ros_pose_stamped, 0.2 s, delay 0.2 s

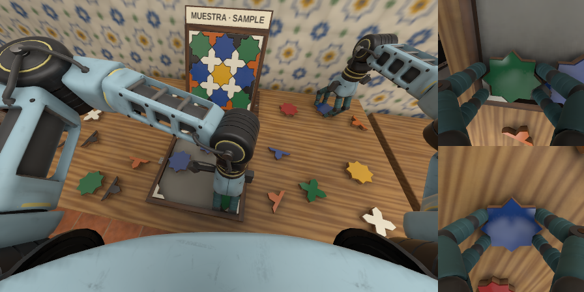R 577 -440 18, 0 0 -100, -98 -21 0, 52, tips 19 -33 131, 19 35 132, -19 35 131, -19 -34 131. L 226 -22 36, -15 3 -99, 97 -17 -15, 57, tips 19 37 131, 19 -37 131, -19 -37 131, -19 36 131. Base. Head 0 57. Camera 123 -2 439, 54 0 -84, 0 -100 0
right_pose: {position: {x: 0.5765, y: -0.4397, z: 0.0184}, orientation: {x: 0.779, y: -0.627, z: 0.000, w: 0.003}}
right_gripper: {position: 0.0518}
right_thumb: {thumb_x: 0.0186, thumb_y: -0.0332, thumb_z: 0.1312}
right_index: {index_x: 0.0186, index_y: 0.0348, index_z: 0.1315}
right_middle: {middle_x: -0.0186, middle_y: 0.0346, middle_z: 0.1314}
right_ring: {ring_x: -0.0186, ring_y: -0.0337, ring_z: 0.1313}
left_pose: {position: {x: 0.2261, y: -0.0217, z: 0.0364}, orientation: {x: -0.765, y: -0.640, z: 0.048, w: 0.059}}
left_gripper: {position: 0.0572}
left_thumb: {thumb_x: 0.0186, thumb_y: 0.0366, thumb_z: 0.1307}
left_index: {index_x: 0.0186, index_y: -0.0368, index_z: 0.1312}
left_middle: {middle_x: -0.0186, middle_y: -0.0368, middle_z: 0.1311}
left_ring: {ring_x: -0.0186, ring_y: 0.0363, ring_z: 0.1311}
base: {forward: 0.0000, left: 0.0000, turn_left: 0.000}
head: {pan: -0.001, tilt: 1.000}

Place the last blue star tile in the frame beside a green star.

right_pose: {position: {x: 0.5759, y: -0.4393, z: 0.0300}, orientation: {x: 0.779, y: -0.627, z: 0.000, w: 0.003}}
right_gripper: {position: 0.0355}
right_thumb: {thumb_x: 0.0186, thumb_y: -0.0244, thumb_z: 0.1291}
right_index: {index_x: 0.0186, index_y: 0.0197, index_z: 0.1285}
right_middle: {middle_x: -0.0186, middle_y: 0.0195, middle_z: 0.1283}
right_ring: {ring_x: -0.0186, ring_y: -0.0197, ring_z: 0.1283}
left_pose: {position: {x: 0.2267, y: -0.0206, z: 0.0477}, orientation: {x: -0.765, y: -0.640, z: 0.048, w: 0.059}}
left_gripper: {position: 0.0565}
left_thumb: {thumb_x: 0.0186, thumb_y: 0.0347, thumb_z: 0.1307}
left_index: {index_x: 0.0186, index_y: -0.0350, index_z: 0.1312}
left_middle: {middle_x: -0.0186, middle_y: -0.0349, middle_z: 0.1311}
left_ring: {ring_x: -0.0186, ring_y: 0.0348, ring_z: 0.1312}
head: {pan: -0.004, tilt: 1.000}
